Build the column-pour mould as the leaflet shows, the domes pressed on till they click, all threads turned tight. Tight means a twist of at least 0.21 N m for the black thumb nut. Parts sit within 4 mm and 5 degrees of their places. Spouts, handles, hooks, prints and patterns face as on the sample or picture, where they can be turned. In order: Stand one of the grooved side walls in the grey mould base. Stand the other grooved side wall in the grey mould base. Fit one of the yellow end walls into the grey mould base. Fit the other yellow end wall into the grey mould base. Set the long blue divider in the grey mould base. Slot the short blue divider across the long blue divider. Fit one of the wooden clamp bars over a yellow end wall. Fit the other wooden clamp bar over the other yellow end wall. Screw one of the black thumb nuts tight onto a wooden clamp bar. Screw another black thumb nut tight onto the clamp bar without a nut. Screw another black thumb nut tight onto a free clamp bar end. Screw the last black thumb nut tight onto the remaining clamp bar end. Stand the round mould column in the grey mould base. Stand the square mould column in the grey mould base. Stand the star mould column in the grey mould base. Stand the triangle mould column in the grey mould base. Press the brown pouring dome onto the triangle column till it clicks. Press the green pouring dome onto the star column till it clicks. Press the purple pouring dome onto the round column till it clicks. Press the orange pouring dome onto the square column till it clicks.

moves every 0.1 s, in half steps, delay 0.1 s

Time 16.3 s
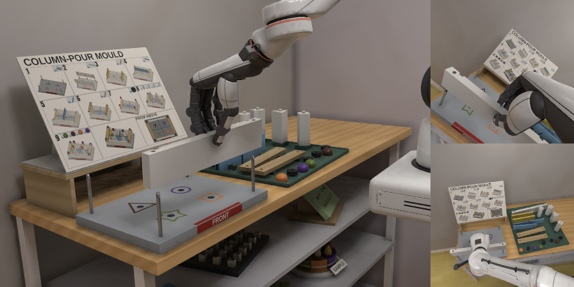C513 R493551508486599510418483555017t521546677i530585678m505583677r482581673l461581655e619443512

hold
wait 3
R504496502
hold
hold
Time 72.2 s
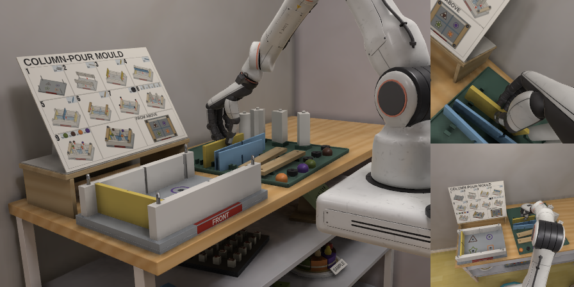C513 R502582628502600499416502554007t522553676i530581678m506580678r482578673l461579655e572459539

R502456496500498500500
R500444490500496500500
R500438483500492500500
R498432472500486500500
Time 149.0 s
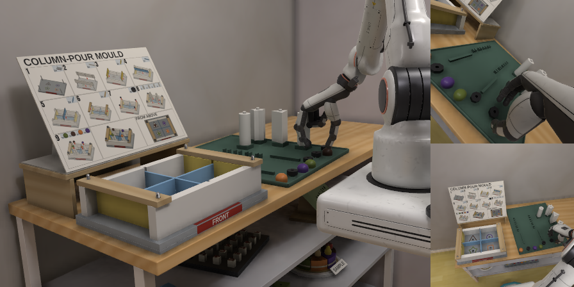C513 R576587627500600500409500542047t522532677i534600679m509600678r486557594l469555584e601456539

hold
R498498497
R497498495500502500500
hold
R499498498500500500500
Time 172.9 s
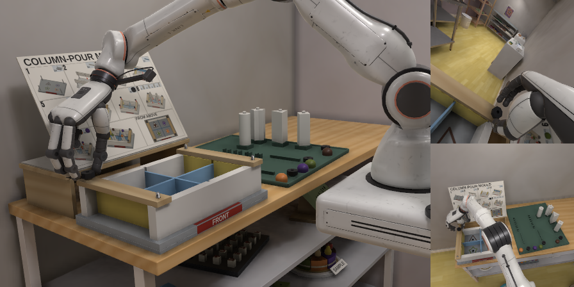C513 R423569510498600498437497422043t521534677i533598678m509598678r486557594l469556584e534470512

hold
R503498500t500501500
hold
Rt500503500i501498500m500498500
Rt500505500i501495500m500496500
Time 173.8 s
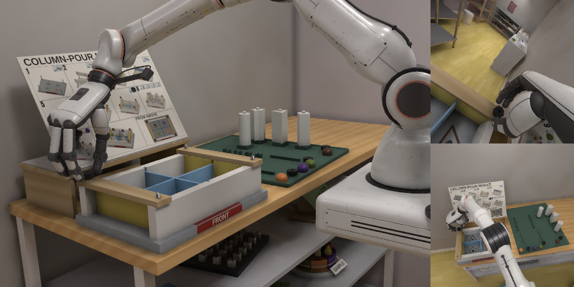C513 R423569510500600500437500422033t522539677i534593678m509593678r486557594l469556584e534470512

Ri500495500m500496500
Ri500495500m500496500
Ri500495500m500496500
Ri500495500m500496500
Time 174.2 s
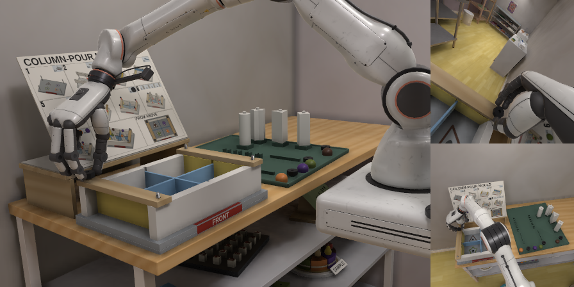C513 R423569510500600500437500422028t521538677i534586678m509588678r486557594l469556584e534470512

Ri499499500m500496500
Rm500496501
Rm500495500
Rm500499500
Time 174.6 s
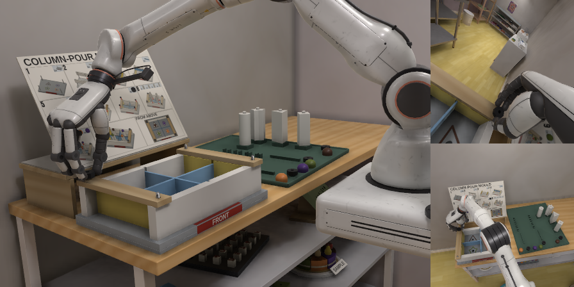C513 R423569510500600500437500422026t521538677i533586679m509584678r486557594l469556584e534470512

Rt501516497i499492498m499494497r500501498l501500499
Rt502529492i498485495m499488494r500500496l501501496
R504498502500504500500t504539486i497480492m499483491r500500496
R504498502500528500500t504537487r500500496l501501496
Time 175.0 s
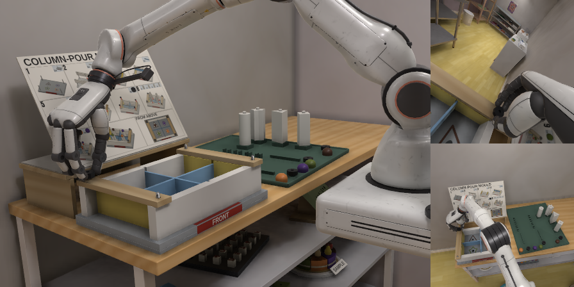C513 R423569510500600500437500423021t521542676i534584678m509583678r486557591l470556581e534470512

R504496502500552500500t504537487i496479493m499482492r500500496l501501497
R504496502501564502500r500500496l501501497
R504496502501564502500r500501496l500501497
R506498501501560502500i496479492r500501496l500500497
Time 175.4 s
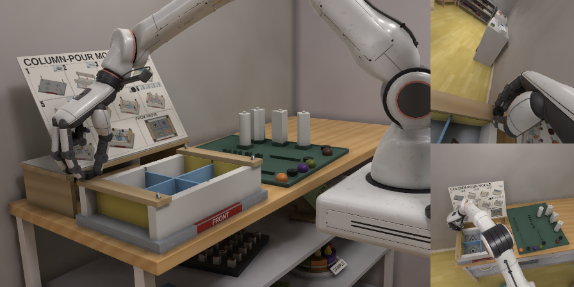C513 R423569511500600499410500456020t520542677i534584679m509583678r486557586l470558577e542462507

R506498501503554500500r499501496l500501497
R504498499503548500500
R504498499503542500500t506537487m498482491r499501497l500501497
R504498499502536499500
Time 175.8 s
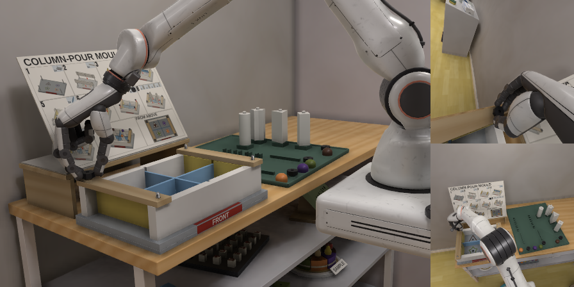C513 R423569511500600499400500491020t520542676i535584679m509583678r486558582l469559574e547457502

R504498499502534499500
R504498499502534499500r500502498l500501499
R504498499502532499500
R504498499502532499500
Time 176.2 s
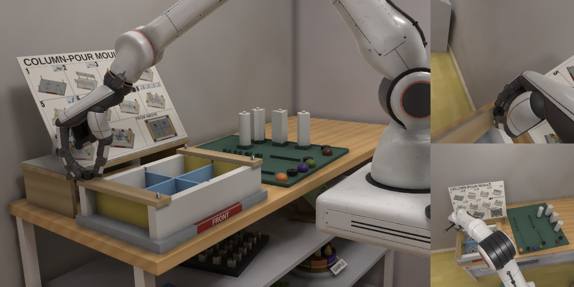C513 R423569511500600499401500516020t519542676i535583679m508583678r486560580l469560572e548456499

R504498499502534499500t508537486r500502499
R504498499502536499500
R504498499502540499500
R504498499502544499500
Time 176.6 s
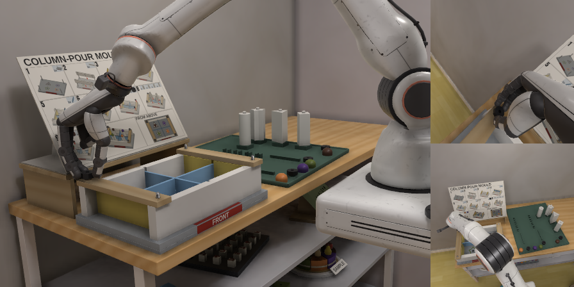C513 R423569511500600499409500541020t519542676i535584679m508583678r486561579l469560572e548456496

R504498499502538499500
Rt510537486i495479491
R503498498502506499500
hold
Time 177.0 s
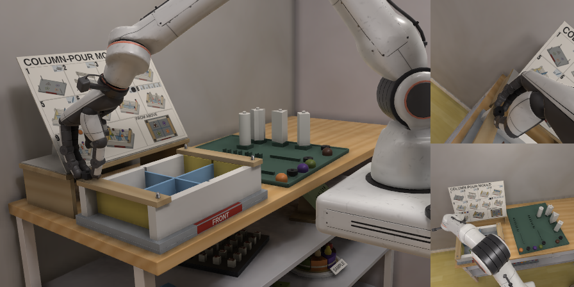C513 R423569511500600500417500555020t518542676i534583678m508583678r486561579l469560572e546457494

hold
R504492499t506519495i498489496m500490496
R504488499t499500500i500499500m500499500
Rt500499500i500501500m500501500
Rt500498500i500501500
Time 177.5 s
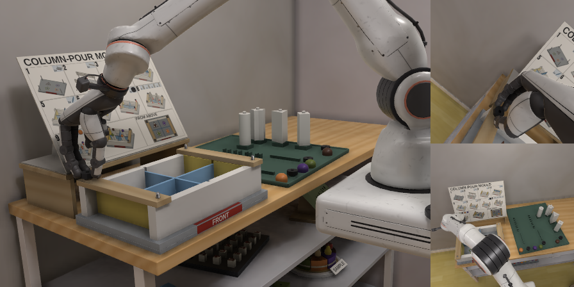C513 R423569511500600500417500555023t517541677i535585679m509585679r486561579l469560572e547457494

Rt501498500i499501500m500501499
Rt500497500i499502499m500501499
R498502501t502494500i499510499m500510499r500498505l501498504
R498508504t502493500i499515499m500515499l500498504
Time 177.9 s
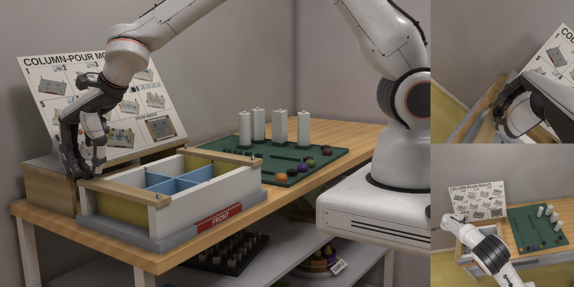C513 R423568511500600500417500556028t518538677i534587678m509587678r486561579l469560572e546457494

R500508503t503496500i500511500m500511500r500497510l501497508
Rt502500500i500504500m500504500r500499506l500499504
R503498500i500499500r500500505
Rm500499500r500500503l500500502
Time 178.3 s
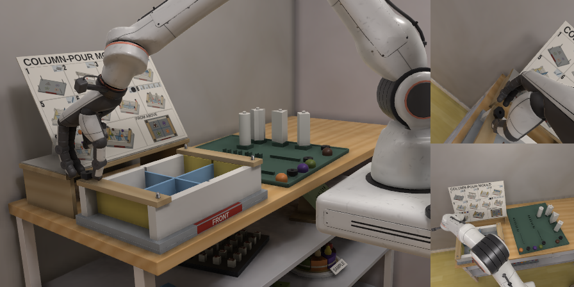C513 R423570511500600500417500556044t521534676i533599678m509599678r486558589l469557579e546458494

R503498500500496500500i500499500
R504498499500480500500r500500503l501500502
R506498498500462500500r500499502l501500502
R506498501500456500500r500499502l501500502
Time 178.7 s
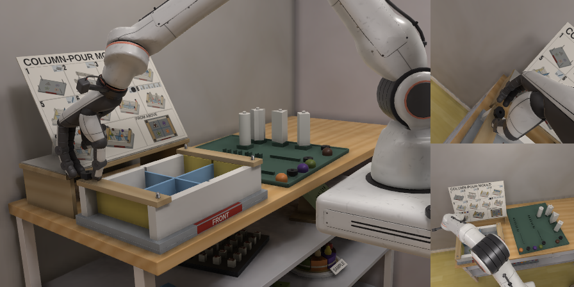C513 R423570511501600500412501547042t521535676i533598678m509598678r486558592l469557581e547457496

R506496501498460501500
R504496502498466501500l500499502
R503496500500468503500
R503496500500468503500
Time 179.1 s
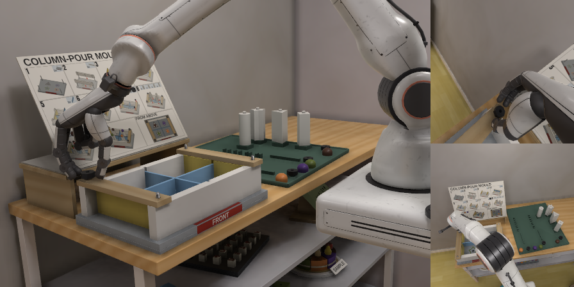C513 R423570511501600501402501520042t521535676i533598678m509598678r486557593l470556584e548456499

R506496501498468501500
R504498502498468501500
R501498502498468501500
R501496502497466500500
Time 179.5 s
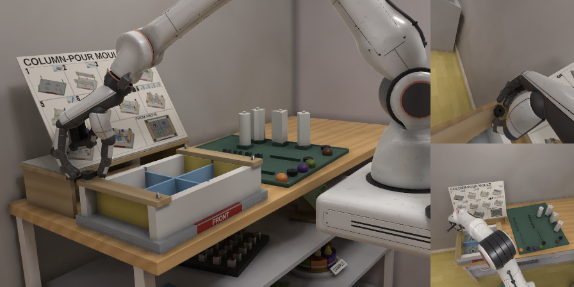C513 R424570511500600501400500496042t521535677i533598678m509598678r486557593l469556584e547457501

R503496500497460500500
R503496500498454501500
R503496500498448501500
R503498500498440501500
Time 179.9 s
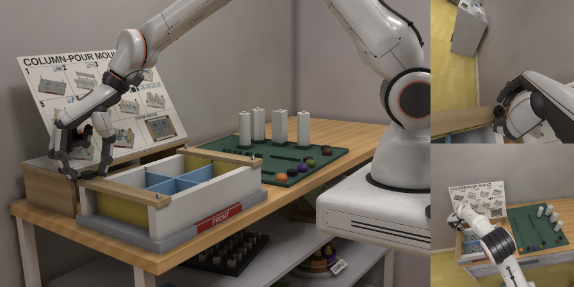C513 R424570511500600501406501466042t521535677i533598678m509598678r486557593l469556584e543461506

R501498502497434500500
R503498500497434500500
R503498500497448500500
R503498500497472500500
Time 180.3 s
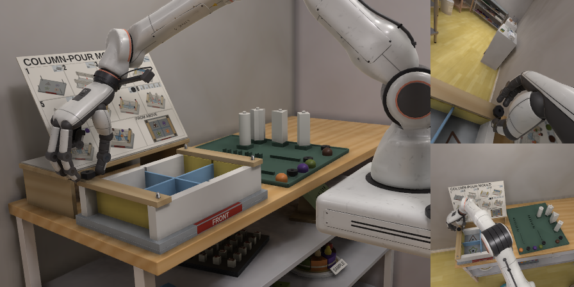C513 R423570511499600501432500427042t521535677i533598678m509598678r486557593l469556584e535469511

hold
hold
hold
Rt500505500i500496500m500495500
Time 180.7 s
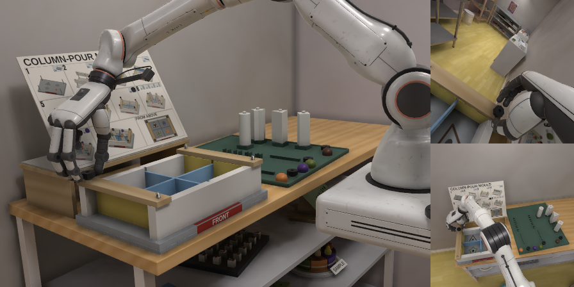C513 R423570511500600500438500422042t521535677i533598678m509598678r486557593l469556584e534470512

hold
Ri500496500m500495500
Rt500504500i500496500m500495500
Rt500504500i500496500m500495500
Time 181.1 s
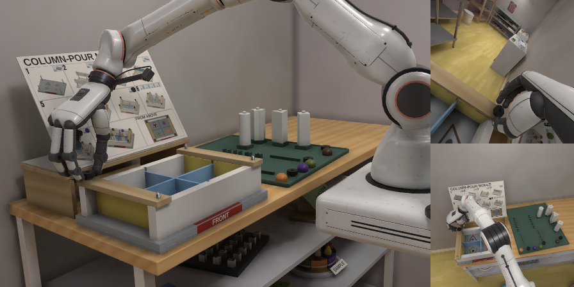C513 R423570511500600500437500422032t521540677i533594678m509592678r486557593l469556584e534470512

Rt500499500i500496500m500495500
Ri500495500m500495500
Ri500496500m500495500
Ri500495500m500495500
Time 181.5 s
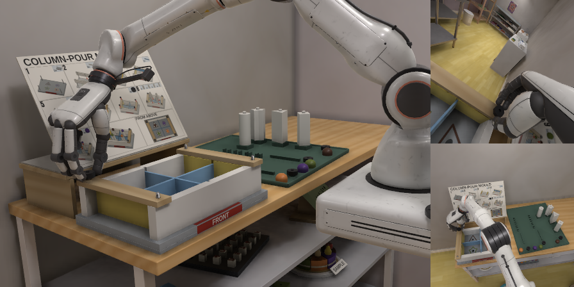C513 R423570511500600500437500422027t521539677i533588678m509586678r486557593l469556584e534470512

Ri500495500m501500500
Ri500498500m500501500
Rt501513497i499495498m500494497r500500499l501500499
Rt502526493i498489496m499487495r500500496l501501496
Rt502527492i498488495m499487494
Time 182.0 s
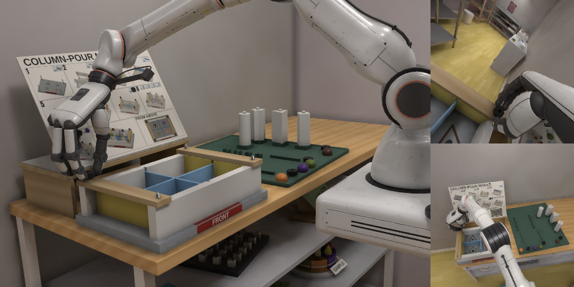C513 R423570511500600500437500422024t521541676i533586678m509585678r486557593l470556584e534470512

R503496500500514500500i498487496m499487495r500500496l501501496
R503496500500540500500r500500496l501501497
R503496500500562500500t504527492i498487496m499486494r500500496l501501497
R503496500501570502500t506529491i497486495m499484493r499501496l500501497
